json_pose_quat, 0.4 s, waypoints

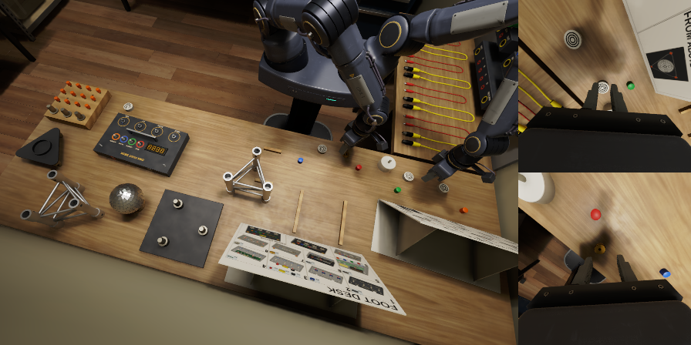R 311 169 63, 0 -1 -100, 78 -63 0, 45. L 364 450 88, 0 -1 -100, 78 -63 0, 22. Base. Camera 840 -61 858, -39 -7 -92, -25 97 3
{"right": {"position": [0.311, 0.169, 0.063], "rotation": [0.004, 0.902, 0.431, -0.003], "gripper": 0.045}, "left": {"position": [0.364, 0.450, 0.088], "rotation": [0.003, 0.901, 0.433, -0.003], "gripper": 0.022}, "base": [0.000, 0.000, 0.000]}

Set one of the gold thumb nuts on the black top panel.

{"right": {"position": [0.311, 0.167, 0.063], "rotation": [0.005, 0.905, 0.425, -0.004]}, "left": {"position": [0.364, 0.448, 0.089], "rotation": [0.002, 0.901, 0.433, -0.003]}, "base": [-0.001, 0.012, 0.000]}
